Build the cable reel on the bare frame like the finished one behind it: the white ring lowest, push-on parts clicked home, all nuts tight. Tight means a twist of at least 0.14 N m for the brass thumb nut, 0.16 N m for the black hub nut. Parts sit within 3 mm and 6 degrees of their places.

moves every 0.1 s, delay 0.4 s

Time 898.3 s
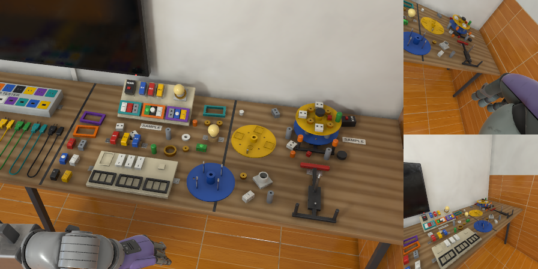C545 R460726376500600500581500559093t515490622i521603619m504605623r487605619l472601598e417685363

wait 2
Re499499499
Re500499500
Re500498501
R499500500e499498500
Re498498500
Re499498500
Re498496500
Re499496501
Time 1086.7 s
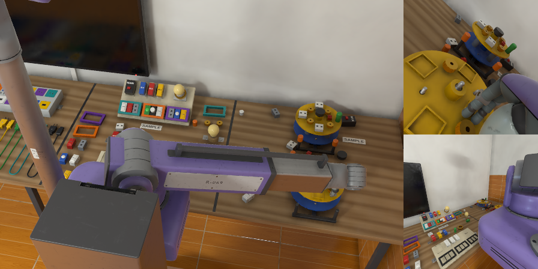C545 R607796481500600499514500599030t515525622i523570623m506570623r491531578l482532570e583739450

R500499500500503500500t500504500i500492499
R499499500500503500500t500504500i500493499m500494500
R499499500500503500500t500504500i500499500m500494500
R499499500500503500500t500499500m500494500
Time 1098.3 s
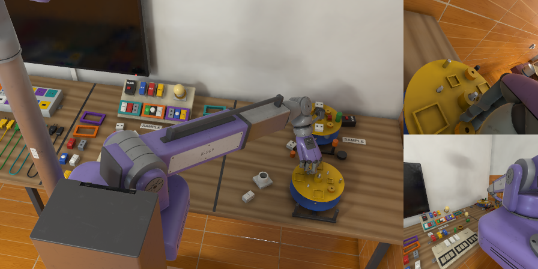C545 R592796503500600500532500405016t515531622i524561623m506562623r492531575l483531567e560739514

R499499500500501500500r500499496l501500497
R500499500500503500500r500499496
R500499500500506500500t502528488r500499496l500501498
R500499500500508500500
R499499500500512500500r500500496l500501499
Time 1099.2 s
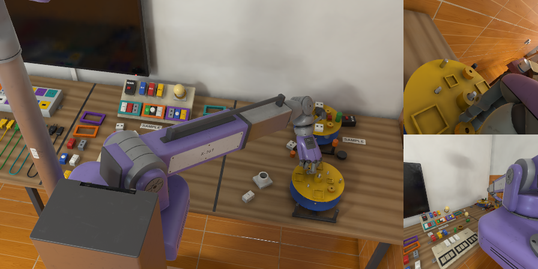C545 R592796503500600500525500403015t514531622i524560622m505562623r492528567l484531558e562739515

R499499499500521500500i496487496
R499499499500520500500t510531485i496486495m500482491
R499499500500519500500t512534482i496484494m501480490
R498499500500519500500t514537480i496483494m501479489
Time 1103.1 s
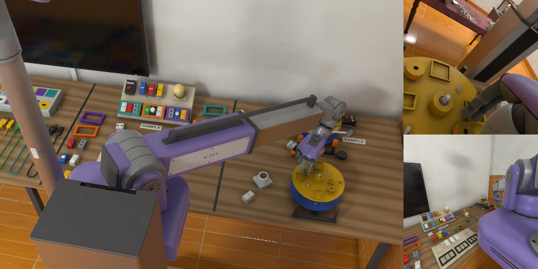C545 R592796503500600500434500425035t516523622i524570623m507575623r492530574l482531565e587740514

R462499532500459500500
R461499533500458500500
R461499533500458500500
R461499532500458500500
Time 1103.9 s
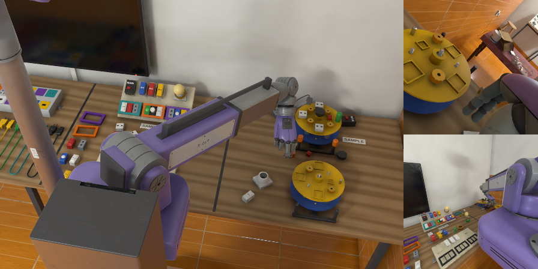C545 R572790522500600500506500400037t515522622i524573623m507574623r491531578l482532570e549734532

R461499533500458500500
R461499533501458500500
R462499532501459500500
R462499532501459501500
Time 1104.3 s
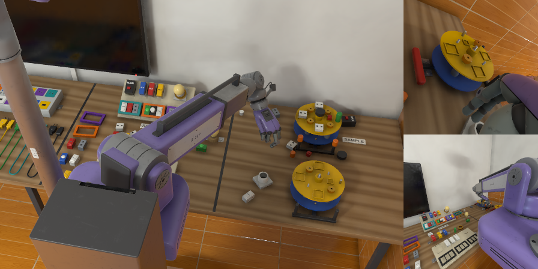C545 R558790534500600500558500418037t515522622i524573623m507574623r491531578l482532570e525734535

R463499532501458501500
R463500532501458501500
R463500532501459501500
R462500532501459501500
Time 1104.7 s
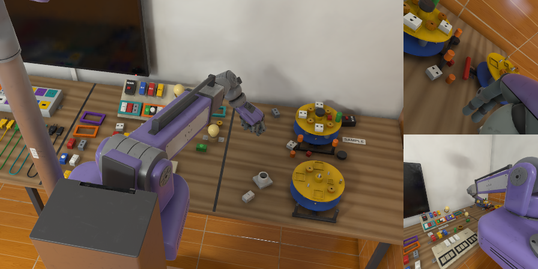C545 R545790546500600499589499455037t515522622i524573623m507574623r491531578l482532570e505734533

R463500532501458501500
R463501531501458501500
R464503532501459501500
R465512531501460501500
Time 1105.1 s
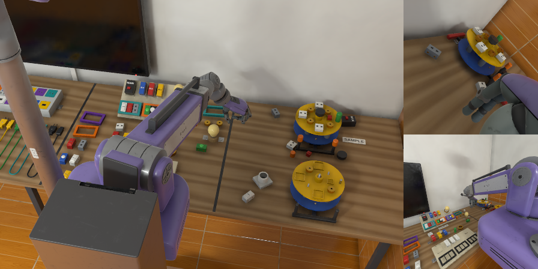C545 R531790559500600499600500509037t515522622i524573623m507574623r491531578l482532570e493733530

R468521529501463501500
R475531523501471502500
R483536516501481502500
R491537508501490502500
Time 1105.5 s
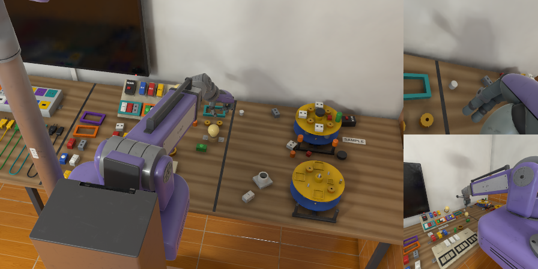C545 R515791573501600498576501565037t515522622i524573623m507574623r491531578l482532570e488734530

R496532504501495501500
R500519500
R501508499
hold
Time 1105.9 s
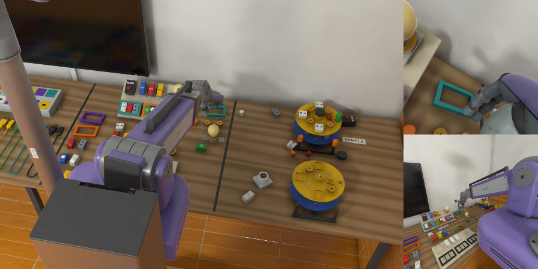C545 R505799582501600499546501589037t515522622i524573623m507574623r491531578l482532570e488742534

hold
hold
hold
hold
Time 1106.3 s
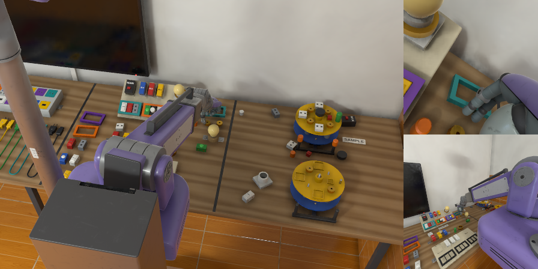C545 R504810583500600499540500592037t515522622i524573623m507574623r491531578l482532570e488750535

R501499500
hold
R501499499
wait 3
R500508500t500503500i500496500m500497500
R500516500t500504500i500494500m500495500
R500518499t500504500i500494500m500495500
R501513499t499504500i500494500m500495500
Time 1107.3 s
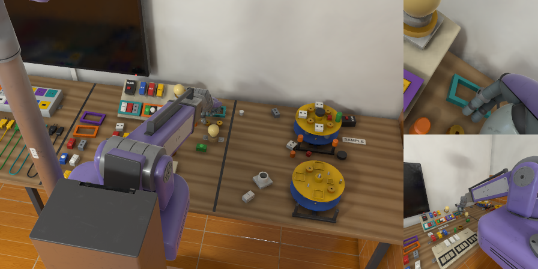C545 R504810583500600500540500592037t515522622i524573623m507574623r491531578l482532570e489750534

R501506499i500494500m500495500
Rt500503500i500494499m500495500
R500500499t500503500i500494499m500495500
Rt500504500i499500500m500495500
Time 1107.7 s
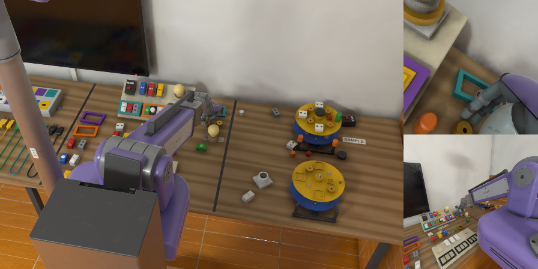C545 R504815583500600499540500592028t516526622i524568623m507569623r491531578l482532570e489754535

Rt500499500m500495500
Rt500502500i499500500m500499500
Rt501507498i500497499m499497498r500499498l501500499
Rt501510497i500496499r500499496l501499496
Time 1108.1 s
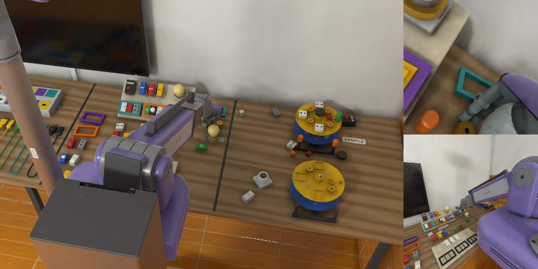C545 R504816583500600500540500592020t515528622i524562623m507563623r491531578l482532570e489755535

Rt501508498
R500493499t500508498i499496499m500497499r500499496l501499496
R500481499t500508498i499495499m500496499r500499496l502500496
R502465497500498500500t501509498r500499496
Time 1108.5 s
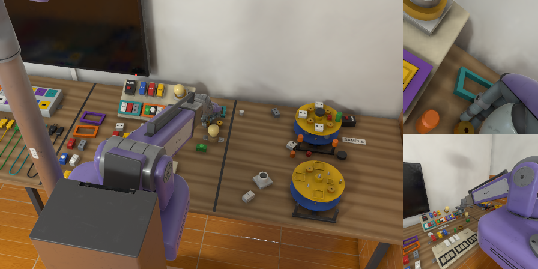C545 R504816583500600500540500592018t515528622i524563623m506561623r491531578l482532569e489755535

R506450494500496500500i499494499r500499496l501500496
R516446483500490500500r500499496l500499496
R527449470500482501500
R538462458500475501500t501511497i499493499m500495498r500499496l500500497
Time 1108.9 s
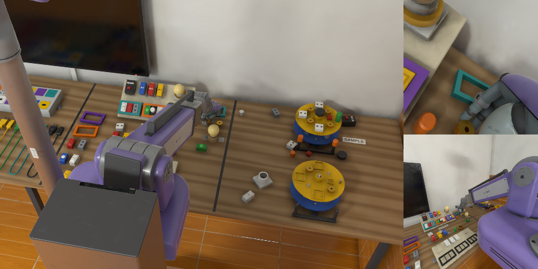C545 R504812583500600499540500592017t515530622i523563623m506561623r492530573l483531564e489753535

R545477452500470500500t501513496m500494498r500499496
R549491448500468500500r500500496
R551497446500466500500r500500497
R551500446500466500500
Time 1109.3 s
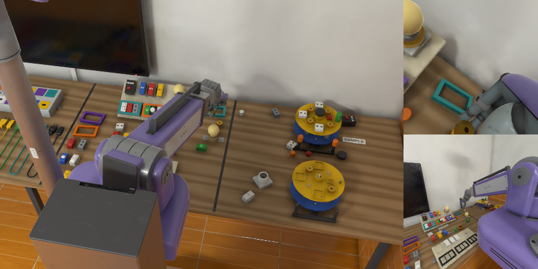C545 R509795577500600499528501596017t515529622i523562623m506561623r492529569l483530559e495737528

R551500445500466500500r500500497
R551501446499467500500
R551501445499467500500
R551501445498466500500
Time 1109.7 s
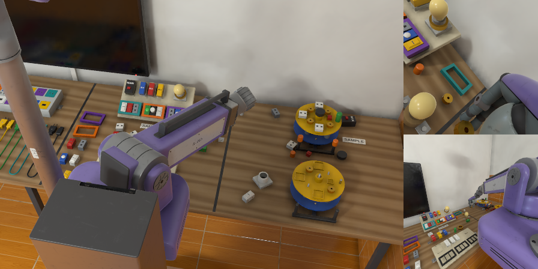C545 R528789555500600500482500598017t515529622i523562623m506560623r492528566l483531557e517732512

R551501445498466500500
R551500446498466500500
R550501445498467500500
R551501445498466500500
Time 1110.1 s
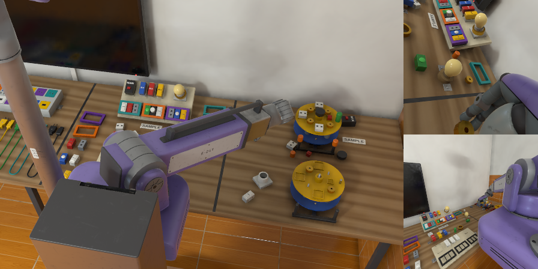C545 R547789535501600501442499582017t515529622i523562623m506560623r492528565l483531557e542733501

R551501445498466500500
R549500447498467500500
R547500448498469499500
R540503456498474499500
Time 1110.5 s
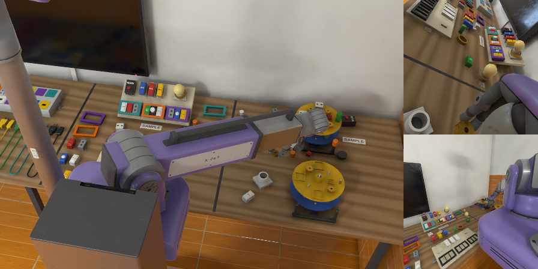C545 R565789514501600501413500549017t515529622i523562623m506560623r492528564l483531557e566733493

R530507468498480499500
R518508481498487500500
R508505491
hold
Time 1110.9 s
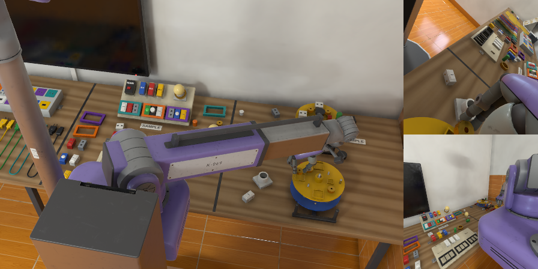C545 R583789494500600502400500509017t515529622i523562623m506560623r492528564l483531557e586734486

hold
hold
hold
hold
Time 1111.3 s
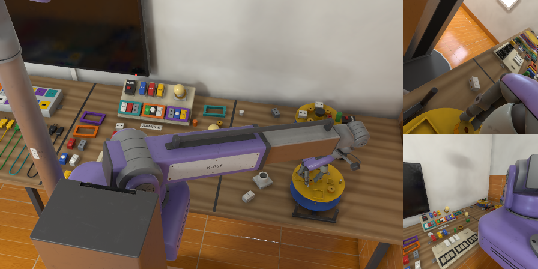C545 R589791487500600501400500494017t515529622i523562623m506560623r492528564l483531557e593736483

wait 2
R498502501500498500500
R497504501500497500500
R498505501500497500500
R499506501
R499507501
R499506500
